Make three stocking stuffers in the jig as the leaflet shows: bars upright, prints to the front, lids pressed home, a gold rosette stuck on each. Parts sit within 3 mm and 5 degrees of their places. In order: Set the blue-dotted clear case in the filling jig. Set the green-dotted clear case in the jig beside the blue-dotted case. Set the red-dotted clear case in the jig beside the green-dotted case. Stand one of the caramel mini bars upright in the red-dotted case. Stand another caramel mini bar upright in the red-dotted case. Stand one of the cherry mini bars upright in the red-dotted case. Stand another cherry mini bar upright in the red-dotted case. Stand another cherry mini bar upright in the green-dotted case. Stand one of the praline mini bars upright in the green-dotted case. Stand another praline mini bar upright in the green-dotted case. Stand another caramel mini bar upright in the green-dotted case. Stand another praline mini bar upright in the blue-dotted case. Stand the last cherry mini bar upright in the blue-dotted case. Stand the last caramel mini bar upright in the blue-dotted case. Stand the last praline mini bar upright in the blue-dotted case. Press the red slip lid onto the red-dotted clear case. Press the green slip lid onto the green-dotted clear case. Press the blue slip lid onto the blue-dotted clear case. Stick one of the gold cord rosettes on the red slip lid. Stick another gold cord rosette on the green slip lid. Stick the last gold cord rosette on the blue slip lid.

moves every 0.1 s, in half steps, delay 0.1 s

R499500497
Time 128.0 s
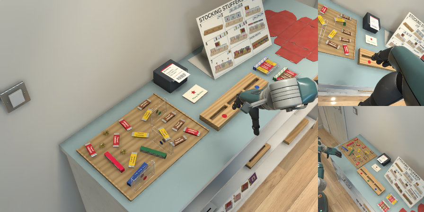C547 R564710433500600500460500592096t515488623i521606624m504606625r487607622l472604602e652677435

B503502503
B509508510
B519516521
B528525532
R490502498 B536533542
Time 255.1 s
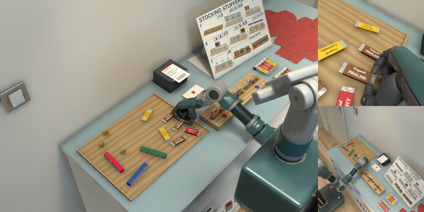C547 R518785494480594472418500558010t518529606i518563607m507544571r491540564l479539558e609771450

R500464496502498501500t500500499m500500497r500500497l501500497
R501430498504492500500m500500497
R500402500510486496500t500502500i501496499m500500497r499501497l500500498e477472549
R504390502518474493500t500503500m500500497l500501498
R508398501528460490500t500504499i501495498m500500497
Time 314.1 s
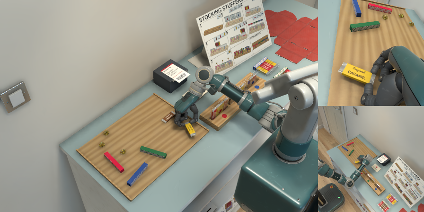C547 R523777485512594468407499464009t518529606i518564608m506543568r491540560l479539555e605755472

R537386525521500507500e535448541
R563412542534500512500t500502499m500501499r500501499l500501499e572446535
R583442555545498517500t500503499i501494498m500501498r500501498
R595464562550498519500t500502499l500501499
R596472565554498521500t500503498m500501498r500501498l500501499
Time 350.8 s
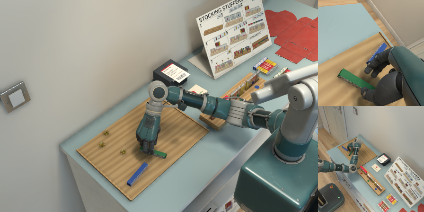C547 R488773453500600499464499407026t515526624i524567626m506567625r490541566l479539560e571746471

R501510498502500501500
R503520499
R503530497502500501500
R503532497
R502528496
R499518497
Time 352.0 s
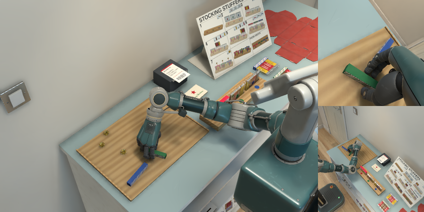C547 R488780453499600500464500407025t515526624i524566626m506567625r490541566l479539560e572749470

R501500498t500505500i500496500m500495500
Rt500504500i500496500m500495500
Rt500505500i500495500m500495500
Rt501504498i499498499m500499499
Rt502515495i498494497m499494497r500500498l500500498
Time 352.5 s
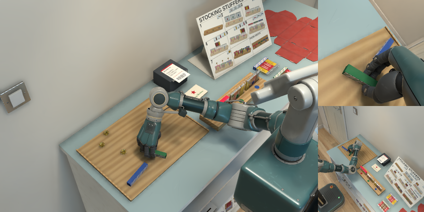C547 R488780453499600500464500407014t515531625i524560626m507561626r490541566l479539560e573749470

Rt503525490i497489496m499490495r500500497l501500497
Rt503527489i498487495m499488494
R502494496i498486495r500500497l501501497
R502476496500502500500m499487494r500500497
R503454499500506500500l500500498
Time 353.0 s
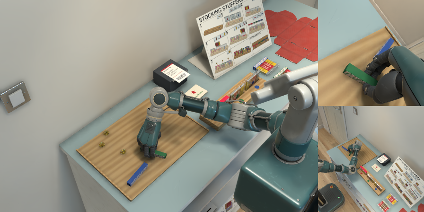C547 R488780453500600500464500407011t515534624i524560625m506560625r490541563l479539556e573749470

R510428507499516502500r500500497l500500498
R523414517497524503500
R550418536491536505500m500488495r500501497l500501498
R571436552488546508500
R588458564485554509500
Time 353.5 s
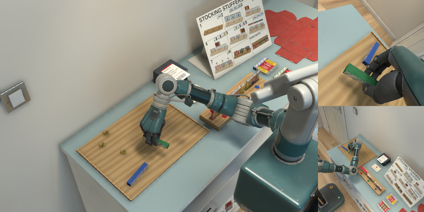C547 R493763457497600498450496414011t515534624i524560625m505560625r490541559l479540553e578746475

R593474568486554512500m500488494r499501498l500501499
R595486569486554513500
R595492569487554514500e639514481
R596496569490554513500e637508469
R595496569494552515500e634502461
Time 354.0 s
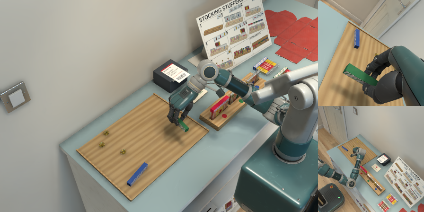C547 R516757475483598490417480447011t515534624i524560625m506560625r490542556l478541551e612750476

R595496567496552514500e628494455
R594498566497554512500e616494447
R594496566498556510500e600498438
R592496565499556508500
R592496565499556506500
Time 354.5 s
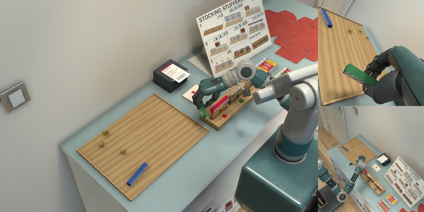C547 R539756493468595497406468491011t515534624i524560625m506560625r490542556l478541551e642750464

R590496564501556503500
R589496566501556498500
R586494567499558493500
R583494566492556483500
R575492563487552475500t502525490r500501499
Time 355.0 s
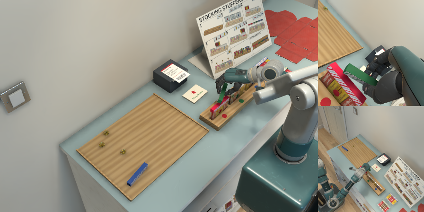C547 R562754511469594512413467537011t515534624i524560625m506560625r490542556l478541551e655751450

R562496555479544467500
R544502545474534465500
R529518530479522472500
R517528516488514482500
R508524501494506493500
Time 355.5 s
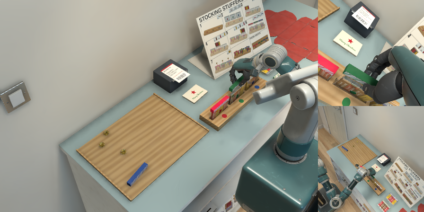C547 R577755524496600503426495568011t514534624i524560625m506560625r490543556l478541551e657739460

R503508499
hold
R499500497501500498500
hold
hold
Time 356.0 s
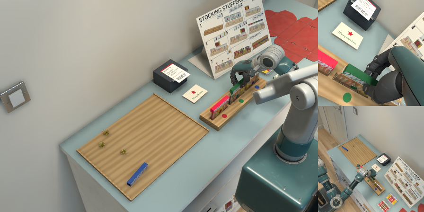C547 R578758524499600500428499570011t514534624i524560625m506560625r490543556l478541551e657739461

R497502497500502500500
R495504496
R495508496
R497510497502502501500
R500512496
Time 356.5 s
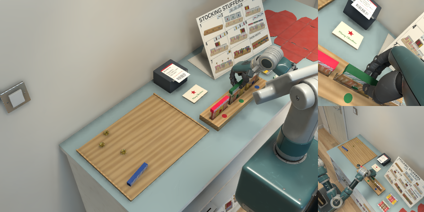C547 R578759524500600500429500570011t514534624i524560625m506560625r490543556l478541551e657739461

R500512496
hold
hold
hold
R501506498499500502500
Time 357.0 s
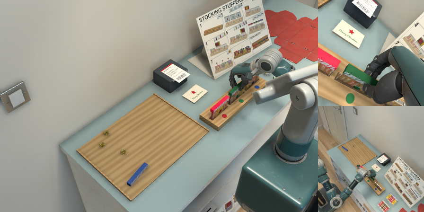C547 R578762524500600501430499571011t514534624i524560625m506560625r490543556l478541551e657740460

R501512498
R501518498
R499516497
R500512496
hold
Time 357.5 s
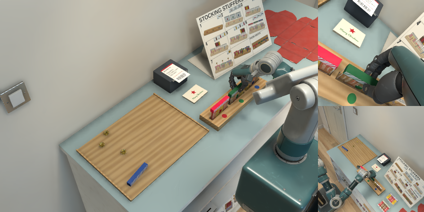C547 R578764524498600501430498571011t514534624i524559625m506560625r490543556l478541551e657741458

R502504496
R501498498
R499496497
R499494497
R500490496
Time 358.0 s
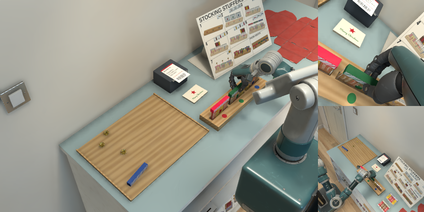C547 R578764524499600500430499571011t514534624i524559625m506560625r490543556l478541551e657741459

R500488496
hold
hold
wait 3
R501498498
hold
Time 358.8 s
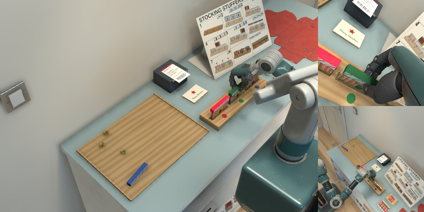C547 R578763524499600500430499571011t514534624i524559625m506560625r490543556l478541551e657741459

R501496498
hold
hold
hold
R499504497
R500508496
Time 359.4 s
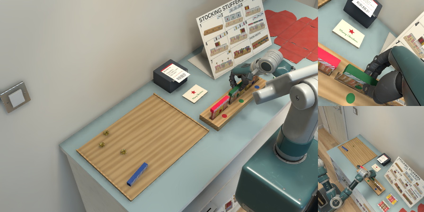C547 R578763524499600500430499571011t514534624i524559625m506560625r490543556l478541551e657741459

R500508496
hold
hold
hold
Rt501513496i499493497m500494497
Rt501500500i500499500m500499500
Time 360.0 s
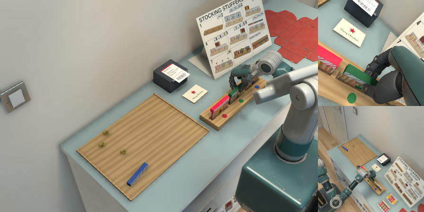C547 R578764524499600500430499571011t514534624i524559625m506560625r490543556l478541551e657741458

Rt500499500i500501500m500501500
Rt500499500i500502500m500502500
Rt500499500i500502500m500502500
Rt500498500i500503500m500503500
Rt500495500i500505500m500505500r500499504l500499502
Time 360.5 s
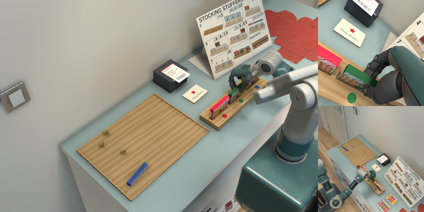C547 R578764524499600500430499571016t514531624i524562625m506562625r490543556l478541551e657741458

Rm500504500l501498505
Rt501497500r500498507l500499504
hold
R498488495r500501503l500500502
R494468493r500500502
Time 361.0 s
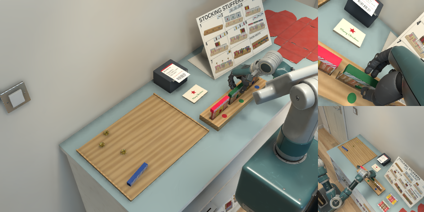C547 R578764524499600500430499571025t515526624i524567625m506567625r490541563l478540556e657741458

R479456478r500500502
R452458454500498500500l500500502
R426470429500496500500e480494526
R410480416r500499501l501500501e468496534
R402490408500498500500l501500501e458502538
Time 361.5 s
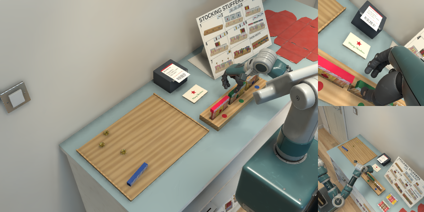C547 R567755514499600501428499570026t515526624i524567625m506567625r490541565l478540559e655738463

R400496407500498500500e444510539
R400500407500496500500l500499501e422528534
R400502407e404544526
R401502406499496502500e390552518
R401502406
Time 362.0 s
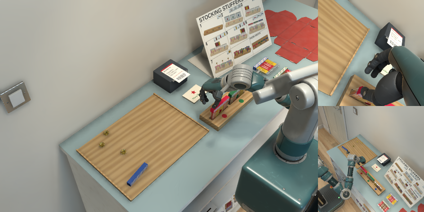C547 R542755492499600501427499568026t515526624i524567625m506567625r490540566l478539560e637743473

R401504406500496500500
R401504406
R400504407498496499500
R402504408
R402504408500496500500
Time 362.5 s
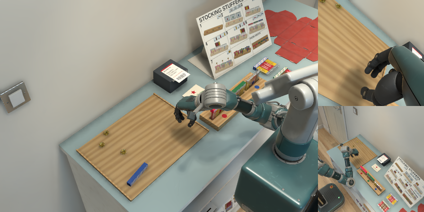C547 R517756469499600500425500566026t515526624i524567625m506567625r490540566l478539560e604754473

R403506406500496500500
R401506406499494502500
R402508408499494502500e397496460
R402508408500494500500e404470481
R402512408500492500500e408442502
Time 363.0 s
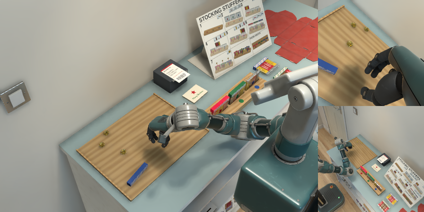C547 R492758446499600500422500563026t515526624i524567625m506567625r490540566l478539560e575756464

R412526417500492500500e423434513
R431550433499492502500e450456505
R455562457499494502500e479490493
R481562479497496501500
R496546494
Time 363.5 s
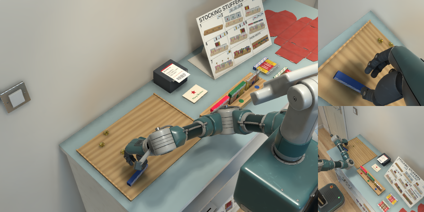C547 R474768429500600500419500558026t515526624i524567625m506567625r490540566l478539560e558746463

R503524499
hold
hold
hold
Re503508493
Re506526476
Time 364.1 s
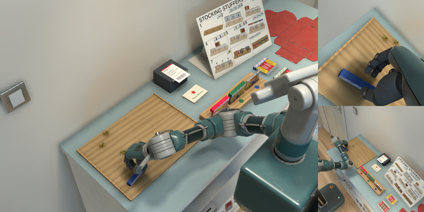C547 R474772429500600499418500558026t515526624i524567625m506567625r490540566l478539560e560748462

Re508540462
Re507542459
hold
hold
hold
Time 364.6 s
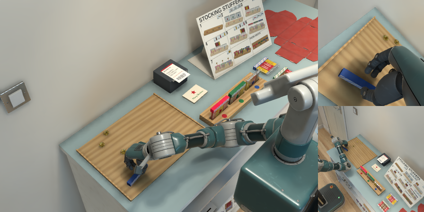C547 R475772429500600499418500558026t515526624i524567625m506567625r490540566l478539560e561756455

R499510497502498501500
R500522496
R500532496
R501534498
R501528498
R501518498
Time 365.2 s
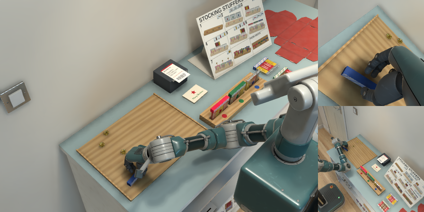C547 R474778429499600500418500557026t515526624i524567625m506567625r490540566l478539560e563757454

hold
R501502498
R501500498
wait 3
Rt500502500i500498500m500498500
Rt500505500i500495500m500496500
Rm500496500
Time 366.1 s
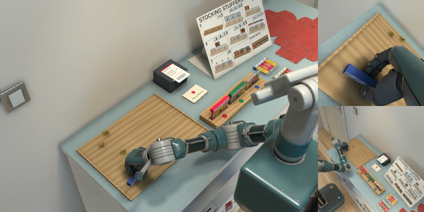C547 R474780429499600500418500557025t515526624i524566625m506567625r490540566l478539560e564758454

Rt500504500i500495500m500496500
Rt500504500i500495500m500496500
Rt500504500i500495500m500496500
Rt500499500i499500500m500495500
Rt500506498i499497499m500498499l501500499
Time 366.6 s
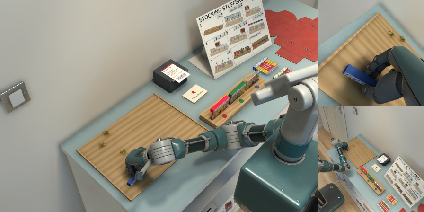C547 R474780429499600500418500557014t515531625i524560626m506561625r490540566l478539560e564758454

Rt502518494i498492497m500494497r500501498l501501498
Rt503528489i498487495m499490494r500500497l501500497
R501496498t503528489i498486494m499488494r500500497l501500497
R501478498i498485494r500500497l501500497
R503452499r500500497
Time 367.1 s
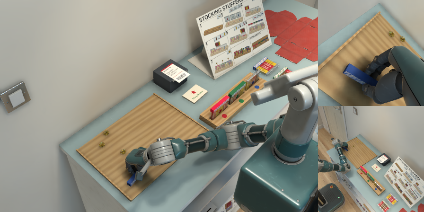C547 R474780429499600500418500557011t515533624i523559625m506560625r490540563l479539557e564758454

R510424507r500500497l500500498
R526408522r500500497l500500498e487460536
R551414548e516436581
R576432572r500501497l500501498e552440598
R596458587501502498500e585464586
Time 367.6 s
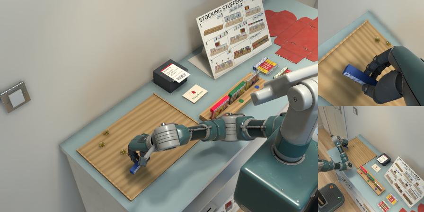C547 R479763433499600500418499557011t515533624i524559625m506560625r490540559l479539554e563750462

R601476589e607484565
R602488591r500501499l500501499
R600492591
R600494593500502500500
R600494593r499501499l500501499
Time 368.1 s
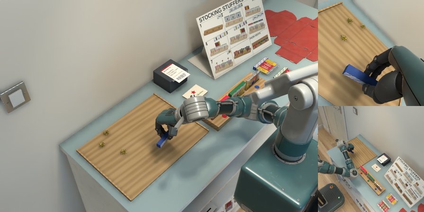C547 R504756457499600500418499558011t515533624i524559625m506560625r490541557l478541552e590744479

R602494593501504498500
R600494591
R600494591501504498500e648426505
R600494591500504500500e649412492
R600494591500504500500
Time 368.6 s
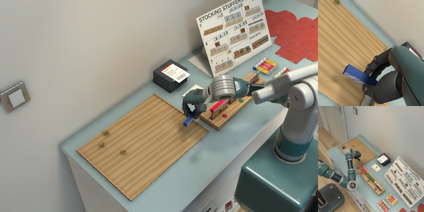C547 R529755481500600500420500560011t515533624i524559625m506560625r490542556l478542551e626733484

R600494593500504500500
R600494593500504500500
R600494593500504500500
R599494590500504500500
R598492592502506501500e539356460
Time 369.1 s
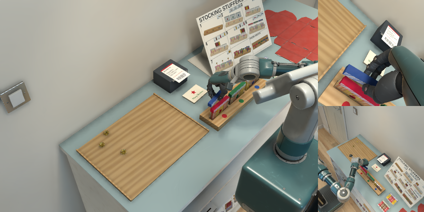C547 R552754502500600500422500562011t515533624i524559625m506560625r490542556l478542551e656702477

R600492593502506501500
R602494593502506501500
R601496593500506500500
R600500593500506500500
R594504586500506500500
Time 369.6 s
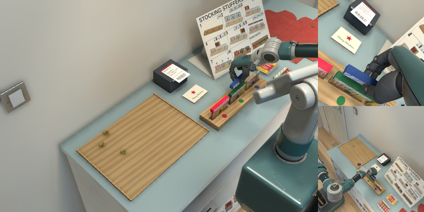C547 R579753529499600500425499566011t515533624i524559625m506560625r490542556l478542551e662676469

R583508575
R559520551501504498500
R535526530
R513522510t505527488r500501500
hold
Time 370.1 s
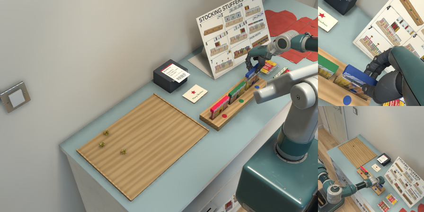C547 R598757546500600500428500569011t515533624i524559625m506560625r490542556l478542551e663680469

R500500496
R500498496
hold
R500502496500502500500
R499506491499504502500
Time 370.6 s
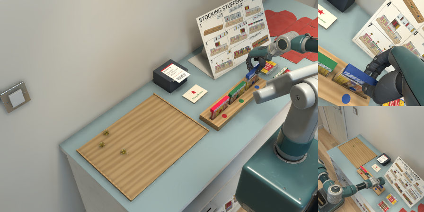C547 R598758546500600500428500569011t516534624i524559625m506560625r490543556l478542551e663680469

R500510489499504502500
R501510494
R499510497
R499512497
R499510497
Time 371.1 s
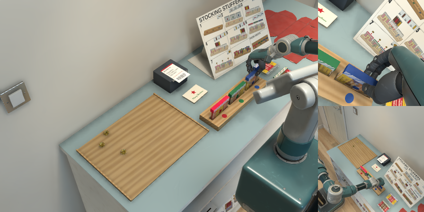C547 R598761546499600500429499571011t516534624i524559625m506560625r490543556l478542551e663680469

hold
Rt503526489m499488494
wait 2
R500504496
R500512496
R500518496
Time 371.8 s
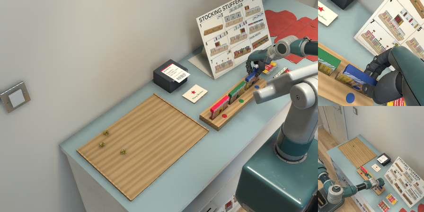C547 R598762546499600500429499571011t515534624i524559625m506560625r490543556l478542551e663681469

R499518497
hold
hold
R502504496
R500498496
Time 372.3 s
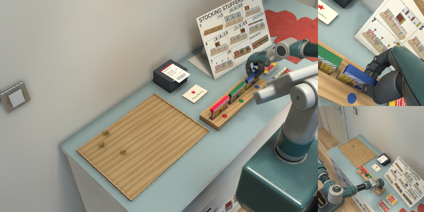C547 R598764546499600500429499571011t515533624i524559625m506559624r490543556l478542551e662682470

R500496496
R500494496
R500490496
R500488496
hold
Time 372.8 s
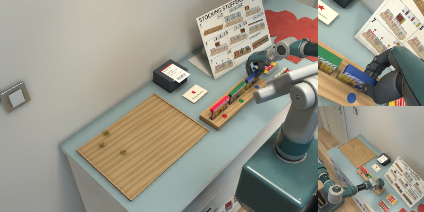C547 R598763546499600500429499571011t515533624i524559625m506559624r490543556l478542551e663682469

hold
hold
R499502497
R499506497
R500506496
hold
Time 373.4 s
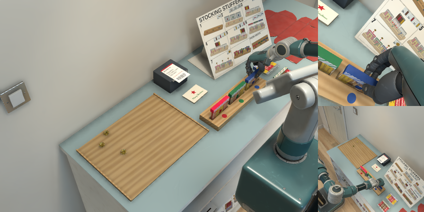C547 R598764546499600500429499571011t515533624i524559625m506559624r490543556l478542551e663682469

R500500496
hold
hold
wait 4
Rt502514496i498492498m500494498
Rt501500500i500499500m500499500
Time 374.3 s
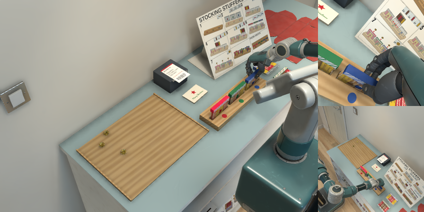C547 R598764546499600500429499571011t515533624i524559625m506560624r490543556l478542551e663682470

Rt500499500i500501500m500501500
Rt500499500i500502500m500502500
Rt500499500i500502500m500502500
Rt500498500i500503500m500503500
Rt500492500i500509500m500508500r500500503l500498503
Rt500493500r500499504
